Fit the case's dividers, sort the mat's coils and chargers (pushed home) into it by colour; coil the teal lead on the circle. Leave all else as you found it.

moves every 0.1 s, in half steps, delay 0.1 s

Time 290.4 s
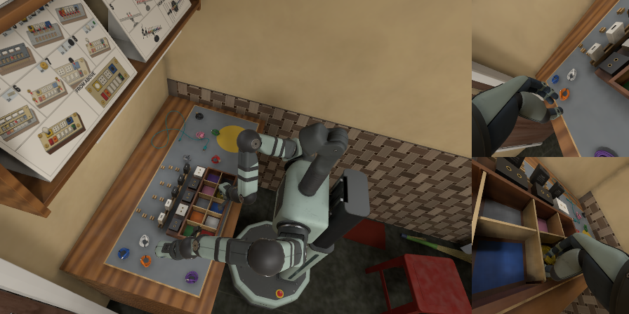C554 R516798408500600502453499588007t513525604i513552606m506537556r492536549e534696412 L465767327501600500598499479015t512475604i520447605m505447605r492466555e539672301

Lt500527501i496473501m499515473
Lt500530498i496471497m500513465
Lt500523497i495480496m501505471
Li496490497m501500485
Lm501500494
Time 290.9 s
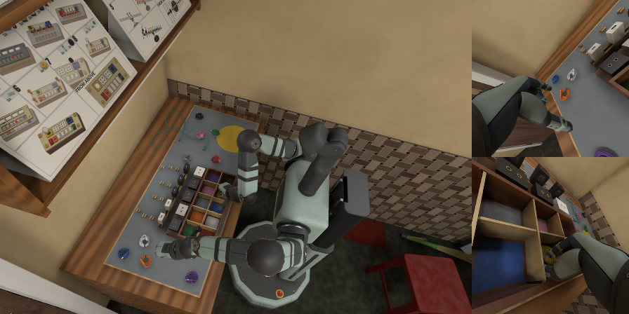C554 R516798408500600502453499588007t513525604i513552606m506537556r492536549e534696412 L465767327501600500598499479053t512505605i516414605m505464569r492466555e539672301

Lm500500498
Rt500503499i501496499 L504500500500502500500t500495501i499501500
Rt500501500i500498500 L515510490500520500500t500492501i499505501e502514465
Rt500499500i500501500 L528522477500540500500t501489501i500508501e508526437
R502498499 L537528467500552500500t500489500i500510501
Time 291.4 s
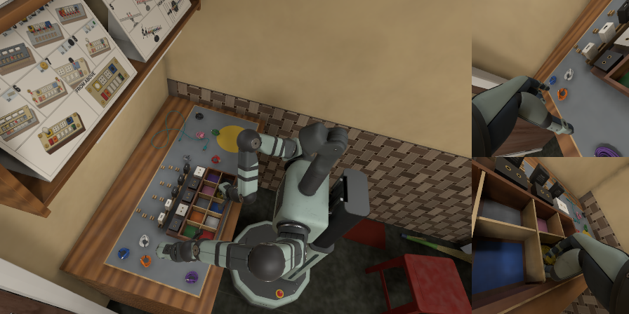C554 R516798408500600502453499588008t513524604i513553606m506537556r492536549e534696412 L467769326501600500595499468052t512504605i512415605m505464563r492466555e539673298

Rt500499500i500501500 L540530465500558500500t500489500i500510501
Rt500499500i500501500 L539532468500560500500t500489500i500510500
Rt500497500i499503500 L538532471498560501500t500489500i500511500
Rt500496500i499504500 L540532470498560501500t500489500i500510500
Rt500497500r500500501 L539532468500558500500t500492500i500510500
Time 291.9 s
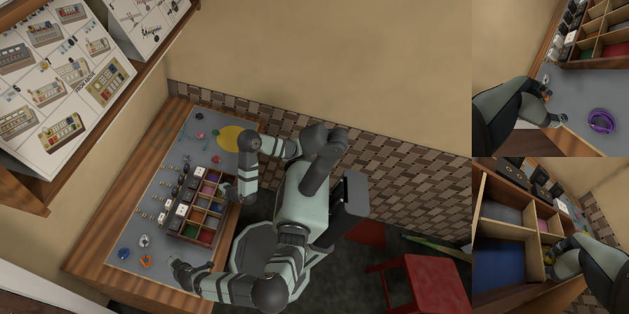C554 R515798408500600502453499588012t513522604i512555606m506537556r492536549e534696412 L477778317501600500564499423027t513487605i513431605m505464563r492466555e542681282

Rt500499500i500503499m500500502r500499503 L536528469500552500500t500500499i500503500
R503496501t500501500i500501499r500499504 L529524476500544500500t501489497i502514497m500500498r500500498
R501478502r500499503 L523516483499532498500t500499500i500503500m500500499r499500500
R500458504m500500502 L517510489499522498500t500498500i500504500r500500501
R500436511501498502500r500499502 L511506494500514500500t501488497i501513497m500500499r500500499
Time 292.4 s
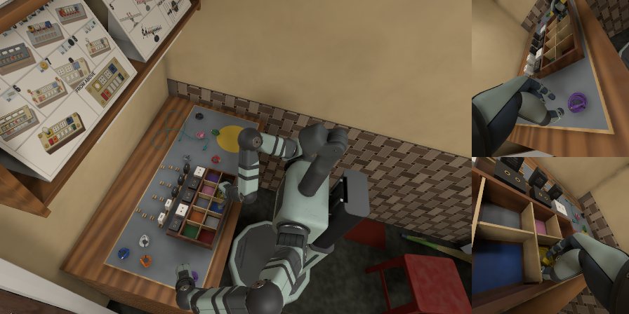C554 R515795408500600502453499588014t513521604i512558605m506537558r492534553e535695413 L485784310501600500528500404013t513479604i513443605m505464562r491466555e539686279

R497424520500492500500m500500502e547432527 L507502497t500501500i500501500m500500501r500500501
R483432558500476500500m500500502e549432561 L504500500500502500500i499496501
R469448599500460500500 Lt499508502r500500501
R460460622500452500500m500500502 L501498504
R459462629498450501500
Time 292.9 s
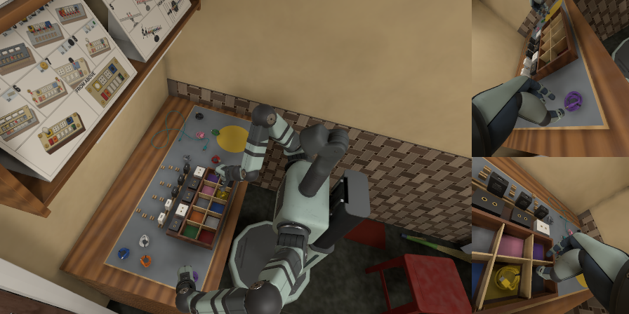C554 R510779424500600501435499576014t513521604i512558605m506536560r492533555e545679429 L486785309501600501523500403014t513480604i513442606m505464562r491466556e538687279

R462462626501450502500m500500502
R465462622503450501500
R465462622503452501500
R464464620500454500500r500500501e599572638
R471472599500462500500e573568597
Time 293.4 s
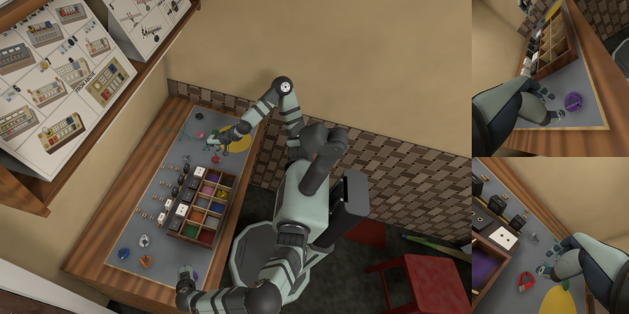C554 R499769457500600500408500538014t513521604i512558605m506536562r492533555e567682474 L486785309501600501523500403016t512481604i513441606m505464563r492466556e538687279

R482480571502472499500e544544550
R490488536503484501500e520520520
R497494510
hold
hold
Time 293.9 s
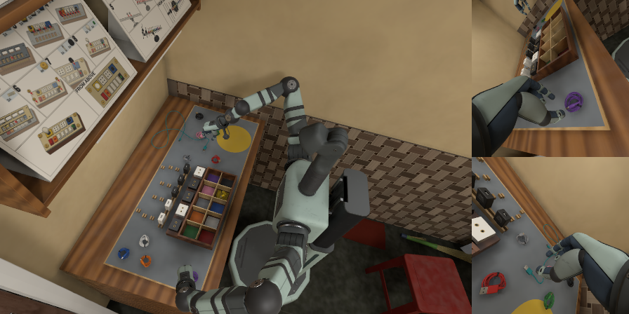C554 R495766470500600500402500521014t513521604i512558605m506536562r492533556e579692488 L486785309501600500523500403016t512481604i513441606m505464563r492466556e538687279

hold
hold
R504500499
hold
hold
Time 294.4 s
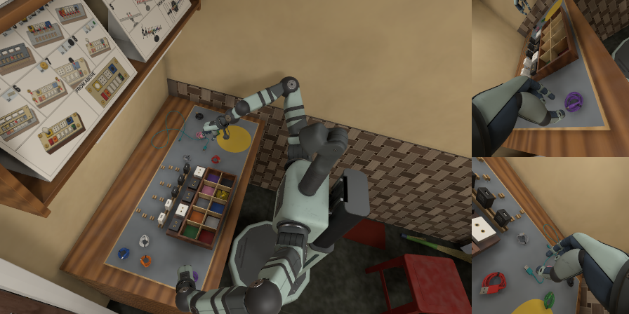C554 R495766469500600500402500521014t513521604i512558605m506536562r492533556e579692488 L486785309501600500523500403016t512481604i513441606m505464563r492466556e538687279

R502498499
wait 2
L509522501
L518546502
L518554502
L513550501
L509544501e481530490
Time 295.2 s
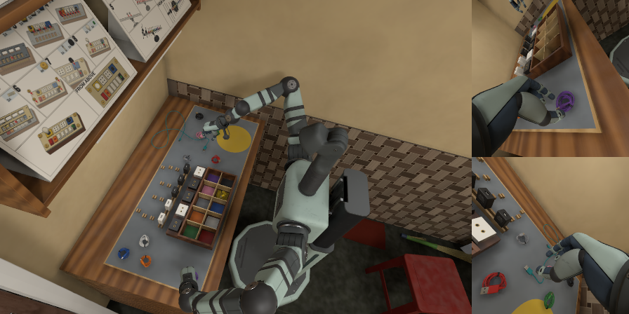C554 R495766469500600500402500521014t513521604i512558605m506536562r492533556e579692488 L488793310501600500523500403016t512481604i513441606m505464563r492466556e535690278

L504536500e486528490
L502520499
hold
hold
hold
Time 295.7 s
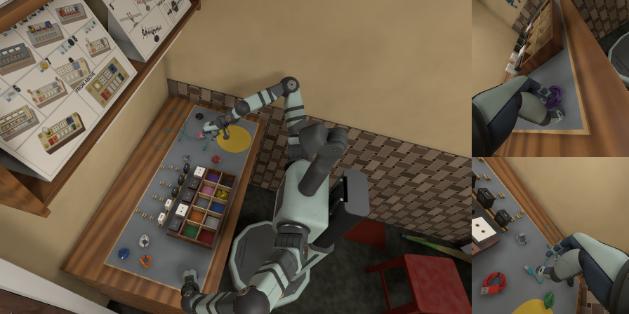C554 R495766469500600500402500521014t513521604i512558605m506536562r492533556e579692488 L489801310501600500523500403016t512481604i513441606m505464563r492466556e532696276

Lt500496500i500505500
Lt500495500i500506500
Lt500495500i500506500
Lt500495500i501507500
Lt500496500i501506500
Lt500496500i501507500
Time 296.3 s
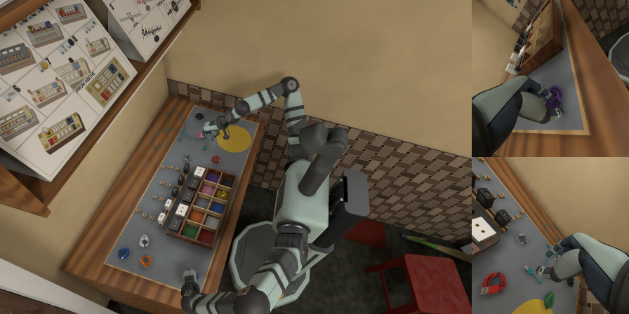C554 R495766469500600500402500521014t513521604i512558605m506536562r492533556e579692488 L489801310501600500523500403007t513476604i513448606m505464562r492466556e532696276

Lt500496500i501507499
Lt500498499i500504498
Lt501493498i501506497m500500498r500500498
Lm500500497
Li501504499r500500497
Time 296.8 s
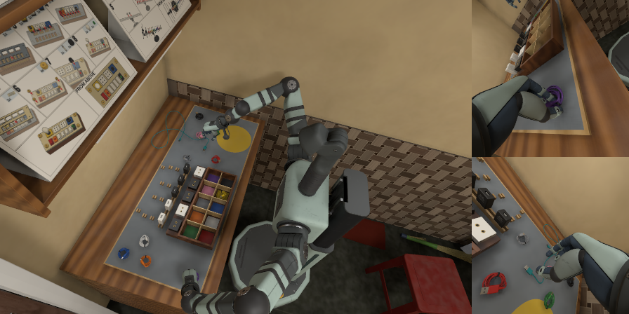C554 R495766469500600500402500521014t513521604i512558605m506536562r492533556e579692488 L489801310501600500523500403002t512473604i514454605m505464562r492466555e532696276

Lm500500497
Lm500500497r500500498
Lt501495499r500500498
hold
hold
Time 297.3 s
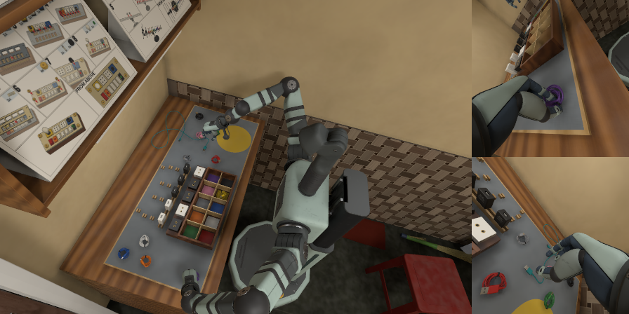C554 R495766469500600500402500521014t513521604i512558605m506536562r492533556e579692488 L489801310501600500523500403001t513472604i514454605m505463557r492466551e532696276

Lm500500499r500499499
hold
L502486499
L502460499
L504438509
L507424523
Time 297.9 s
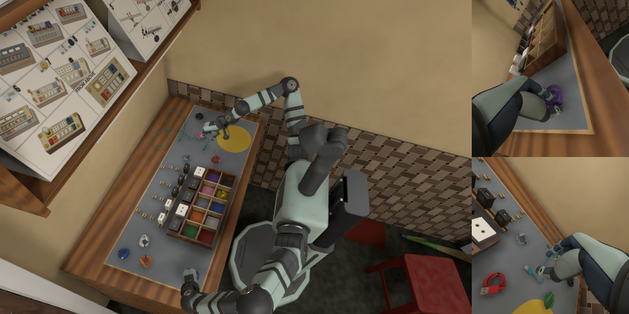C554 R495766469500600500402500521014t513521604i512558605m506536562r492533556e579692488 L489795310501600500524500403001t513472604i514454605m505463556r492465550e534693277

L510436554500496500500
L516464592500494500500
L519486617500492500500
L520496625500492500500
L520500627500492500500t501494498e460492553
